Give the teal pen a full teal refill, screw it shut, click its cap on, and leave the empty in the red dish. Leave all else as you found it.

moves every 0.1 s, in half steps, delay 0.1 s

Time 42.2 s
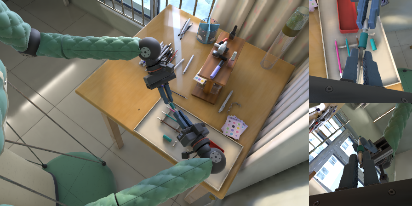C561 R526692349449502586416479450010e440679249 L520694361536571439414500449010e377672417

R498498499555498410500
R498496499554498409500
R498496499555498407500
R498498499557498408500
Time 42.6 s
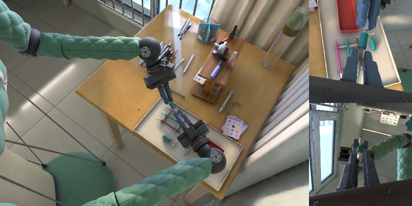C561 R526692349448502586431558457010e440679249 L520694361536571439414500449010e377672417

R498498499555498410500
R498496499552498415500
R498496499531500449500
R498498499512500481500
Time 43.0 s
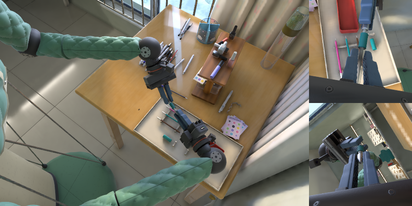C561 R526692349449502586478596484010e440680250 L520694361536571439414500449010e377672417

hold
hold
R497496498500502500510
R497496498500502500508
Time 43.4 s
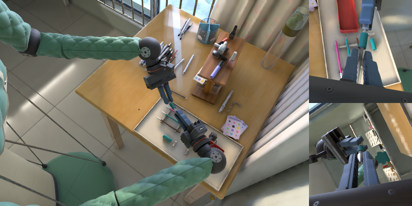C561 R526692349449502586478596484014e440680250 L520694361536571439414500449010e377672417

hold
hold
R499498497496500507500
R499498497478500540500
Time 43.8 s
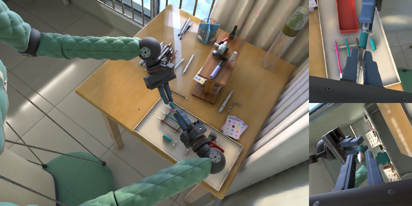C561 R526692349449502586472594481018e439680250 L520694360536571439414500449010e377672417

R499498497457502574500e509498508
R499498497448502588500
R498496499447502590500
R499496497446502591500
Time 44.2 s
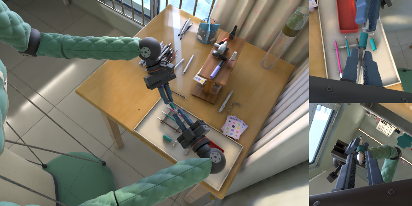C561 R526692349449502586427552455018e440680250 L520694360536571439414500449010e377672417

R499498497446502591500
R499498497445502593500
R498496499445502593500
R498496499445502593500
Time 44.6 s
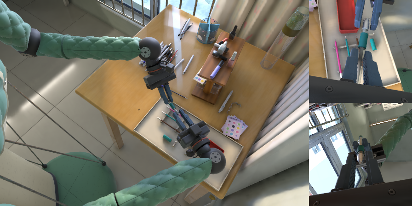C561 R526692350449502586420462454018e440679248 L520694360536571439414500449010e377672417

R498498496446500591500
R498498496447500590500e511498502
R499498497445502590500
R498498499443502592500
